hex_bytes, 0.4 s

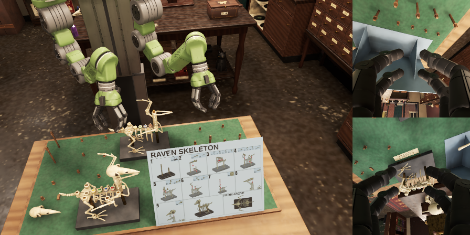R -280 698 701, -4 93 -35, 98 -4 -21, 45, tips 19 -31 147, 18 31 147, -18 31 147, -18 -30 147. L 100 697 797, 18 88 -44, 93 0 38, 24, tips 18 20 146, 18 -20 147, -18 -20 146, -18 20 147. Base. Camera 979, -3 69 73, 100 4 0

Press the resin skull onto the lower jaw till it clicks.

4C04D998989F7F4A41A34800800800800800800800800800800800800800800800800800800CE6800800800800800800800800800800800800800800800
